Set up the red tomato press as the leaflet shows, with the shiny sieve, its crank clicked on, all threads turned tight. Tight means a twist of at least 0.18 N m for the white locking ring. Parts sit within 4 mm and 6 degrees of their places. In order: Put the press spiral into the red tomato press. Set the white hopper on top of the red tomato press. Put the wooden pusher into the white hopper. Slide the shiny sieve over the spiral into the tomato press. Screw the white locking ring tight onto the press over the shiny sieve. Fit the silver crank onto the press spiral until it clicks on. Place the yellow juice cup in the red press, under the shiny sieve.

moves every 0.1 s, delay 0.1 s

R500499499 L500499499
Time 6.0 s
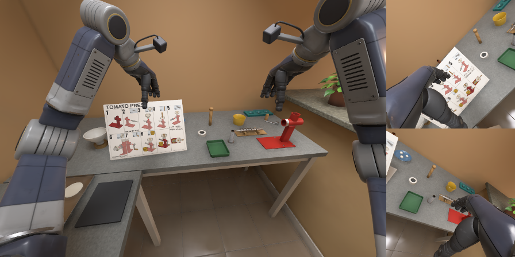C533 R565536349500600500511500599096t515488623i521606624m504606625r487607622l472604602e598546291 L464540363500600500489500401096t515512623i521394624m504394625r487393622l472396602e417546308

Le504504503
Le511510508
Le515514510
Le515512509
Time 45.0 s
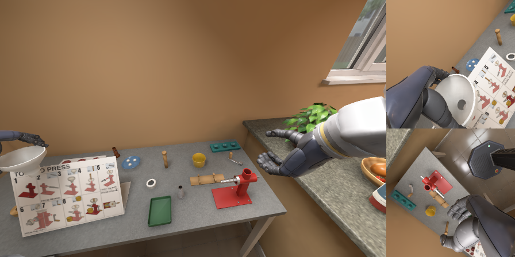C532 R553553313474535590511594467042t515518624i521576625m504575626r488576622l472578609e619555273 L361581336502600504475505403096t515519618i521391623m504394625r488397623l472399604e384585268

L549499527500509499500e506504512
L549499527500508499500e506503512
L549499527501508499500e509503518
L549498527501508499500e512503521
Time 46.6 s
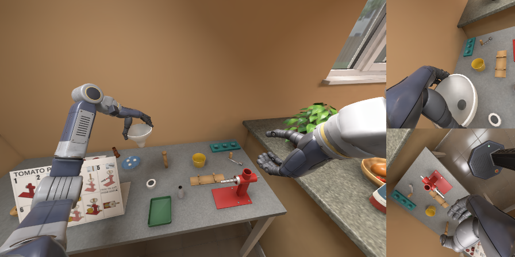C533 R553553313474535590511594467042t515518624i521576625m504575626r488576622l472578609e618555272 L449583375507600504430507429096t515519618i521391623m504394625r488397623l472399604e410587302

L556504502500509500500
L555504498501508499500e521501512
L555505495501508499500e520502510
L554506493501509499500
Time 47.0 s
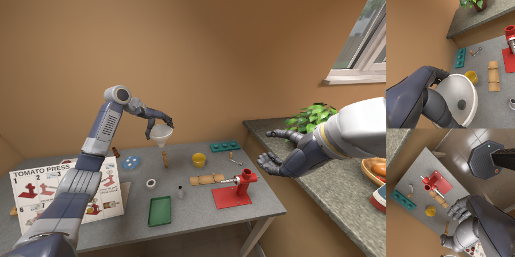C533 R553553313474535590511594467042t515518624i521576625m504575626r488576622l472578609e618555272 L473585375507600503422508438096t515519618i521391623m504394625r488397623l472399604e419587307

L555506491500509499500
L554506488500508499500
L554506487501508499500
L553506486501508500500
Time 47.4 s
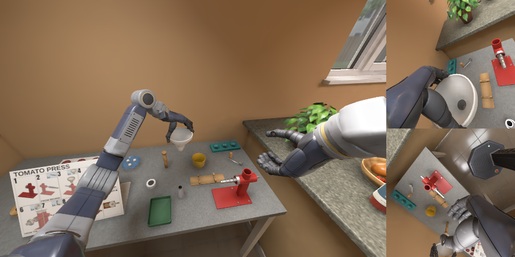C533 R553553313474535590511594467042t515518624i521576625m504575626r488576622l472578609e618555272 L497589370509600502415509449096t515519618i521391623m504394625r488397623l472399604e431589311

L553507485500508500500
L553507485500508499500
L553507485500508499500
L552506485501509499500
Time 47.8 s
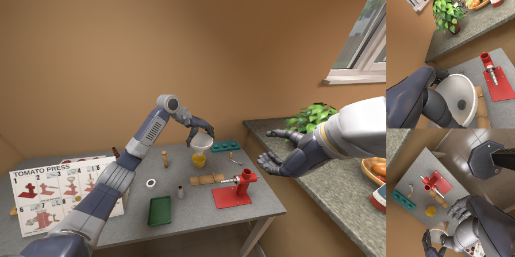C533 R553553313474535590511594467042t515518624i521576625m504575626r488576622l472578609e618555272 L518592365509600501410509458096t515519618i521391623m504394625r488397623l472399604e443589314

L552506485501509499500
L552507485500508499500
L553507485500508499500
L553506485501508499500
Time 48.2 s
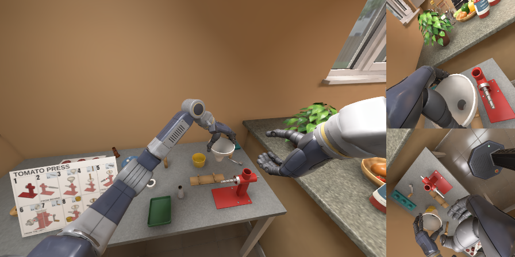C533 R553553313474535590511594467042t515518624i521576625m504575626r488576622l472578609e618555272 L541595359510600500405509470096t515519618i521391623m504394625r488397623l472399604e458587314

L552506485501508499500
L551507485501508499500e536487496
L549508486501507499500e535486494
L534515490501505499500
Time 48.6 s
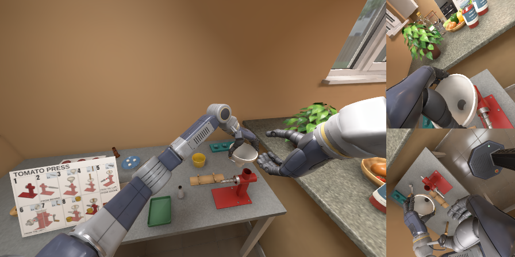C533 R553553313474535590511594467042t515518624i521576625m504575626r488576622l472578609e618555272 L564598353510599500402510482096t515519618i521391623m504394625r488397623l472399604e474582312

L516521494500503499500
L503516498
L499504499t500495502i498507503m501503501r500502500
L498499499501500500500
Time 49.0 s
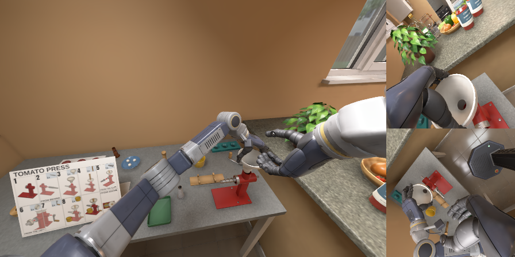C533 R552553313474535590511594467042t515518624i521576625m504575626r488576622l472578609e618555272 L569605352511599499402511485096t516519619i521391623m504395625r488397623l472399604e477584311

hold
hold
L500501498500500499500
L500503498499500498500
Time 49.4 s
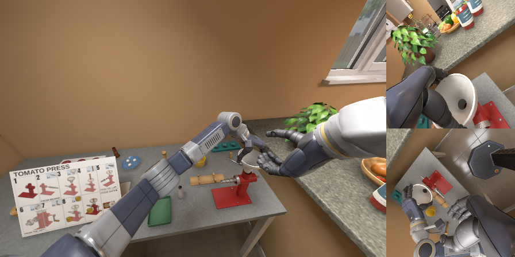C533 R553553313474535590511594467042t515518624i521576625m504575626r488576622l472578609e618555272 L569605352511599500402511485096t516519619i520391623m504394625r487397622l472399604e477584311

L499504499
L498504499
L499505498
L499505498t498495501r501503501
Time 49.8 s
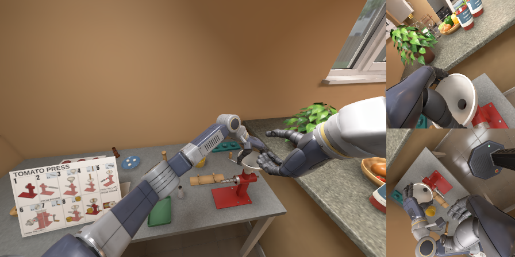C533 R552553313474535590511594467042t515518624i521576625m504575626r488576622l472578609e618555272 L569607351512599499402512485096t516519619i520391623m504394625r487397622l472399604e477586310

L499505499
L499505499
L498505498
L498504498t498495502i500507503r500501500
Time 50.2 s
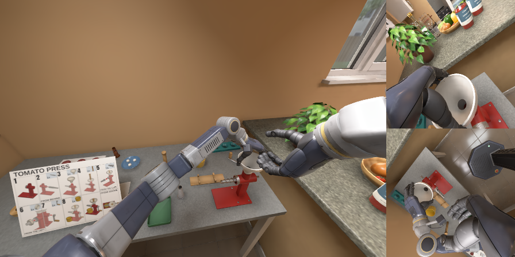C533 R552553313474535590511594467042t515518624i521576625m504575626r488576622l472578609e618555272 L569610351512599499402512485096t516519619i520391623m504395625r488397623l472399604e476587310

L498503499
hold
hold
hold
hold
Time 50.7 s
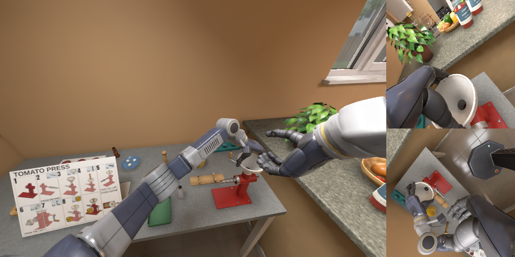C533 R552553313474535590511594467042t515518624i521576625m504575626r488576622l472578609e618555272 L569611352512599499402512485096t515519619i521391623m504395625r488397622l472399604e476588310

L498500499
hold
L497500499
hold
L498500499
Lm500502500r500502501l500501501
Lt499497501i499503501m500501500r500501500l500499500
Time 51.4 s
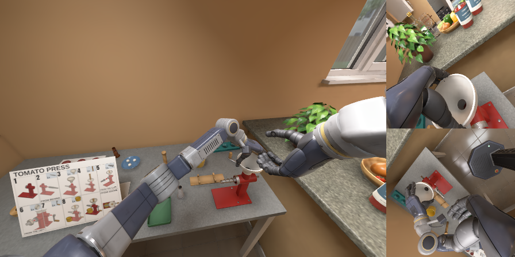C532 R552553313474535590511594467042t515518624i521576625m504575626r488576622l472578609e618555272 L569611352512599499402512485096t515519619i521391623m504394625r487396623l472399604e476588310

Lt500501500i500499500m500499500r500499500l500500499
Lt500502499i500498499m500498499r500498500l500497498
Lt499503498i500496498m500497498r500497499
Lt506504498i500496498m500496498r500496498l500495497
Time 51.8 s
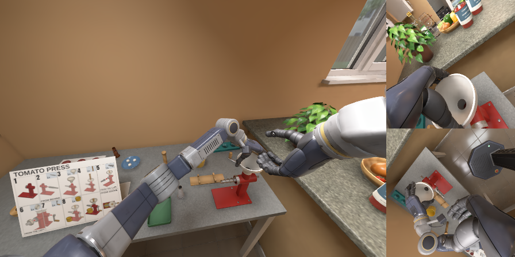C533 R552553313474535590511594467042t515518624i521576625m504575626r488576622l472578609e618555272 L569611352512599499402512485096t515522618i521389622m504392624r487394622l472397602e476588310

Lt500507496i500487491m500488492r500491494l500490493
Lt498508494i500484487m500488492r500488492l499488491
Lt495505496i500490491m500489492l499490492
Lt499501499i500497497r500490494l499493494
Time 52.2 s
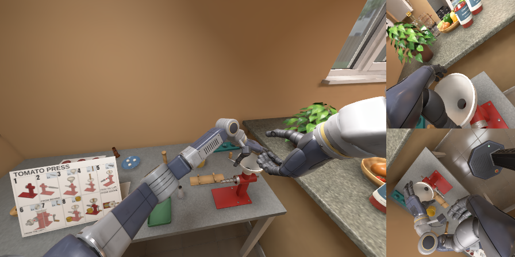C533 R552553313474535590511594467042t515518624i521576625m504575626r488576622l472578609e618555272 L569611352512599499402512485096t514530612i521375612m504379616r487383615l471385594e476588310

Lm500499500r500496498l500498499
L498487499t501493505i500509507m500510508r500509506l501509508
L495470500500499500500t501488507i500513509m500512508r500512508l501511509
L482466506500496500500i500513509m500513508r500512507l501511508
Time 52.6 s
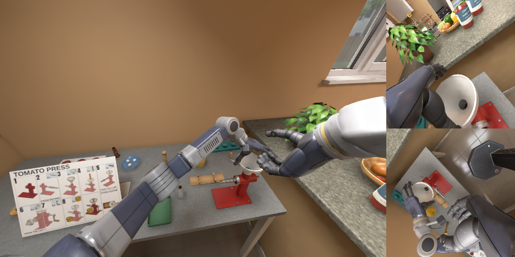C533 R552553313474535590511594467042t515518624i521576625m504575626r488576622l472578609e618555272 L568605352512599499402512484096t515524617i521383618m504385621r487387618l472390598e476585310

L465475514500492501500t500493504i500513507m500513504r500512504l500510507
L453483520500489501500t500496502i500514505m500512503r500512502l500510505e469498510
L449487521499488501500t500496502i500514503m500511501r500511501l500510505
L449489521499488501500t500490503i500508501m500513500r500512500l500503501
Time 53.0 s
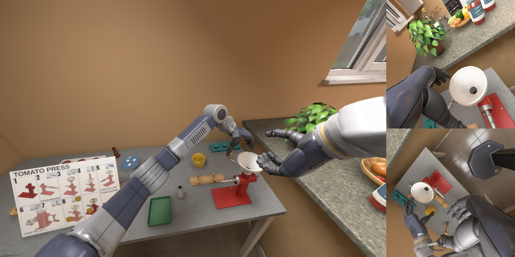C533 R552553313474535590511594467042t515518624i521576625m504575626r488576622l472578609e618555272 L551597360511599500405510470096t515516621i521401625m504400625r487401622l472404606e464585314

L451490520499488502500t500489503i500512500m500512500r500512500l500502501
L451491520499487502500t500490502i500512500m500512500r500512500l500508502
L450493521500487501500t500492501i500512500m500512500r500511500l500512502
L449498521500488502500t500487500i500505500m500505500r500505500l500505501
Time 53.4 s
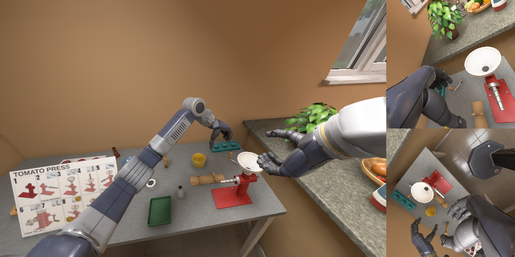C533 R553553313474535590511594467042t515518624i521576625m504575626r488576622l472578609e618555272 L529593370509600501413508452073t515503624i521415625m504416625r487416622l473414610e452586315

L449502521499487502500t500488500i500505500m500505500r500504500e474501499
L450507521499487501500t500488500i500504500m500502500l500501499e474504497
L451511521499487501500t500499500i500502500e476505496
L453516520499487502500t500494500i500505500m500502500
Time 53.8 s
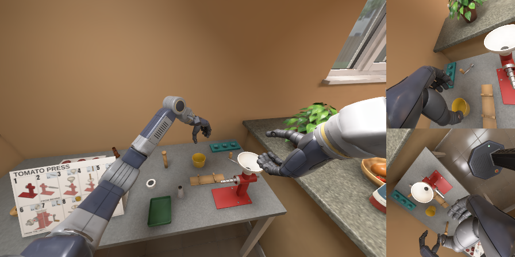C533 R553553313474535590511594467042t515518624i521576625m504575626r488576622l472578609e618555272 L508596379507600501424506436055t515490624i521420625m504420625r487420622l473418609e441588314

L454520519500487502500t500499500i500501500m500501500
L455524519500487502500t500493500i500503500m500502500
L457527518500488502500t500497500i500499500m500499500
L458530517500488501500
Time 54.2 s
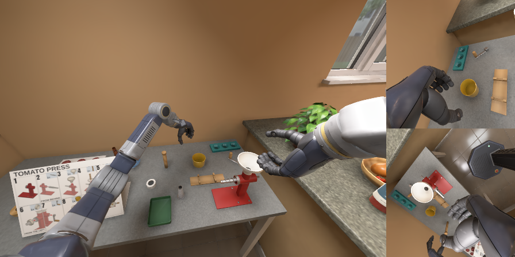C533 R553553313474535590511594467042t515518624i521576625m504575626r488576622l472578609e618555272 L488607388504600501437503422049t515486624i521422626m504422625r487420622l473418609e433593310

L459530518500488501500
L459530518499488501500
L459531517499488502500e490505494
L459530517500488502500e491504494
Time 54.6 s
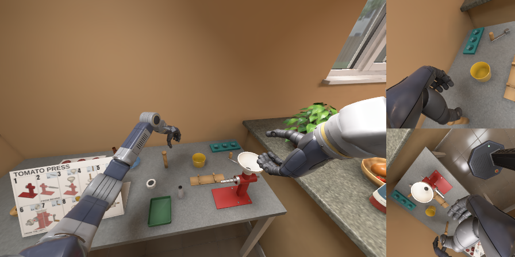C533 R553553313474535590511594467042t515518624i521576625m504575626r488576622l472578609e618555272 L470620396502600500452501412050t515485624i521421625m504421625r487420622l473418609e428597307

L460530517500488502500e495503496
L467530514500490501500
L477528509500493501500
L488519504501496501500
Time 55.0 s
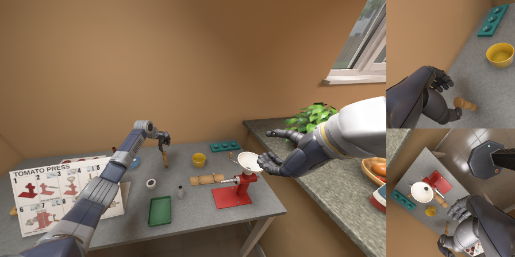C533 R553553313474535590511594467042t515518624i521576625m504575626r488576622l472578609e618555272 L456633403500600500466500406050t515485624i521421625m504421625r487420622l473418609e427599305

L496508500
hold
hold
hold
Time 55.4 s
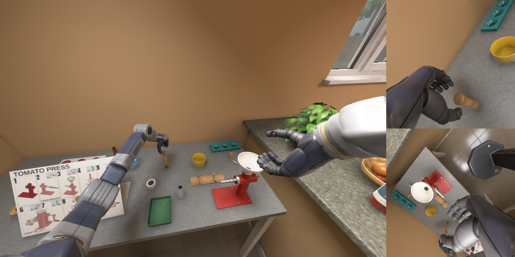C533 R553553313474535590511594467042t515518624i521576625m504575626r488576622l472578609e618555272 L455636403500600501467501406050t515485624i521421625m504421625r487420622l473418609e427600305

hold
L501499499
L502498499
hold
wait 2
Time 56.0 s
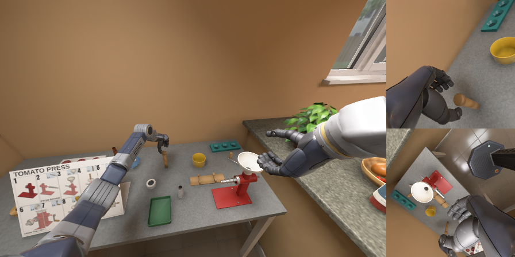C533 R553553313474535590511594467042t515518624i521576625m504575626r488576622l472578609e618555272 L456635403500600501467501406050t515485624i521421625m504421625r487420622l473418609e427600305

L500509498500500499500
L500517498499500499500
L501520498
L501516498
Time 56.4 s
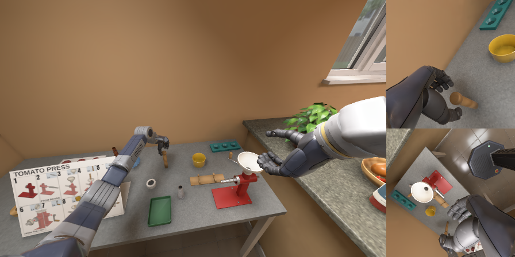C533 R553553313474535590511594467042t515518624i521576625m504575626r488576622l472578609e618555272 L456641403500600500467500406050t515485624i521421625m504421625r487420622l473418609e428602304

L500510498
hold
hold
Lt500496500i500504500m500504500r500504500l500504500
Lt500488500i500512500m500512500r500512500l500512500
